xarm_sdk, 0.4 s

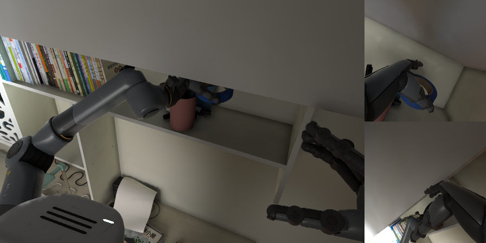R 270 -199 277, 19 98 2, 89 -18 41, 96, tips 17 -13 122, 29 106 124, 6 107 125, -18 107 121. L 649 16 177, 49 -82 -29, -85 -39 -35, 96, tips 8 -3 125, 31 -127 112, 6 -137 115, -20 -122 115. Camera -1 -154 496, 77 32 -56, 41 -91 5
right.set_servo_cartesian([269.6, -199.0, 276.6, 87.4, -65.6, 171.2])
right.set_gripper_position(850)
right.move_thumb(16.8, -12.7, 121.9)
right.move_index(29.1, 105.9, 123.5)
right.move_middle(5.6, 107.0, 124.6)
right.move_ring(-18.0, 106.8, 121.1)
left.set_servo_cartesian([649.4, 16.4, 177.1, -129.9, -62.9, -112.1])
left.set_gripper_position(850)
left.move_thumb(8.2, -3.4, 124.8)
left.move_index(31.4, -127.4, 111.6)
left.move_middle(5.6, -136.7, 115.3)
left.move_ring(-19.5, -122.3, 114.5)

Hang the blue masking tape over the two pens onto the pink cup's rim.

left.set_servo_cartesian([647.4, 30.8, 183.7, -127.0, -62.6, -114.8])
left.move_thumb(6.3, -20.9, 126.4)
left.move_index(31.8, -128.0, 111.5)
left.move_middle(5.6, -135.9, 115.2)
left.move_ring(-17.9, -106.6, 121.5)
